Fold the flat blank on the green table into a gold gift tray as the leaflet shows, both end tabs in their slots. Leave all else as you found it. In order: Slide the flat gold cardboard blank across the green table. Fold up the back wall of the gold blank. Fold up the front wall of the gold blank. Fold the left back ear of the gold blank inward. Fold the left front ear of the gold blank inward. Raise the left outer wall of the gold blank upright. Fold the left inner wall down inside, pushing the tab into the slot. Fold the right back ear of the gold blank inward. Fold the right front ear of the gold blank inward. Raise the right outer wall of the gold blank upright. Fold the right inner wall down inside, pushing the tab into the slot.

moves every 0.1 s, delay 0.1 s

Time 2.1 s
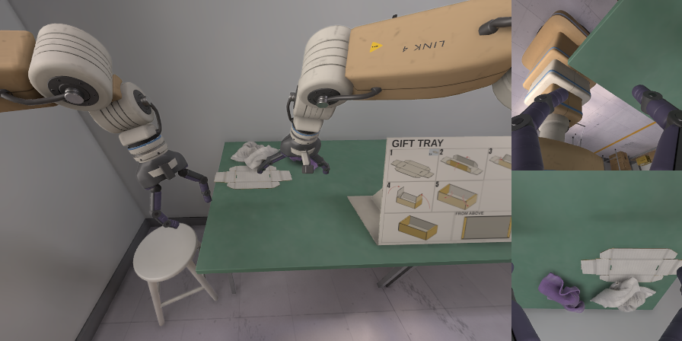C538 R526579349501594533400500501126t500406632i500593634e563501286 L462580313529595489563490577070t500547647i500461647e400508284

R490535539512500500500e486542518 L506520500493473493500t500493500i500507500
R492531533512500501500e489540516 L505517500493473493500t500489500i500506500
R495525525512500501500e494531511 L503513499493473492500t500488500i500504500
R497517516512500500500e499523508 L502510499493473493500t500492499i500502499e481518493
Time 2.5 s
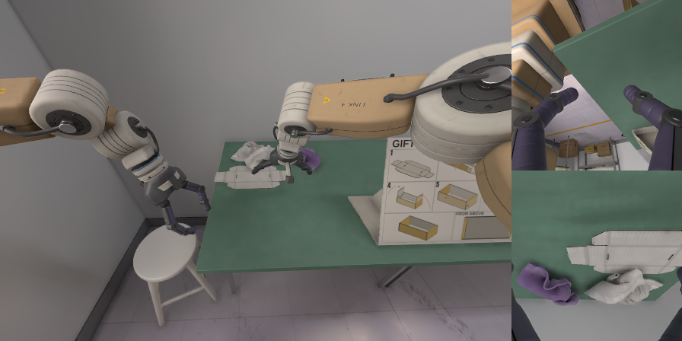C538 R521594366500588547400500501126t500406632i500593634e556516293 L465589314542590493528494596049t500537647i500472647e392519284

R499509508510500500500e502515506 L501505499495480495500t500493498i500514496
Re502509504 L502501499498490497500t500498499i500502499
Lt500492498i500511497
Lt500499501i500494502
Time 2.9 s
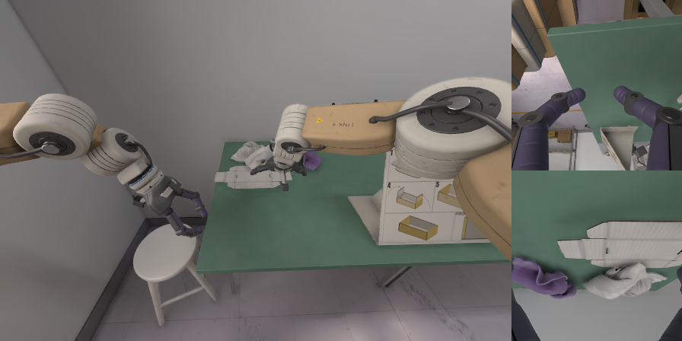C538 R520599372500582557400500501126t500406632i500593634e557522295 L466592314550586500500500600030t500527645i500480645e386525282

Lt500500501
Li500493502
L500498498
R502498498 L501497497
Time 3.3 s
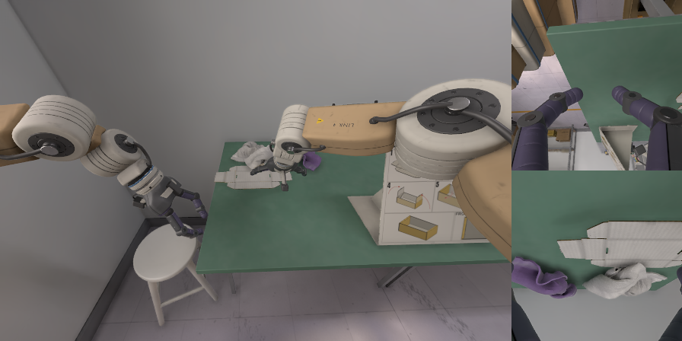C538 R520599371500582557400500501126t500406632i500593634e557522295 L466592314550586500500500600033t500525646i500476647e386525282

R502497497
hold
hold
hold
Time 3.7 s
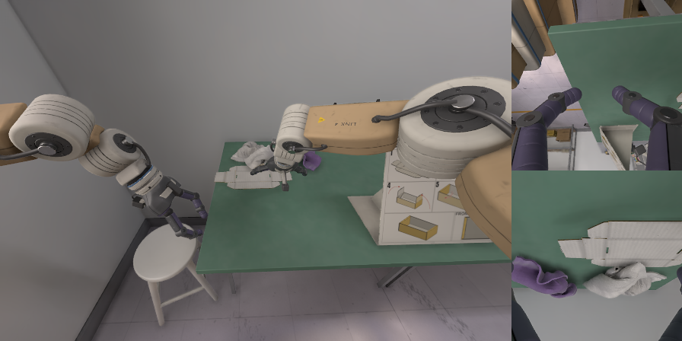C538 R521598371500582557400500501126t500406632i500593634e558522295 L466592314550586500500500600034t500525646i500475647e386525281

B502501500
B507503501
B516507503
R501500500 B524512505
B531515506
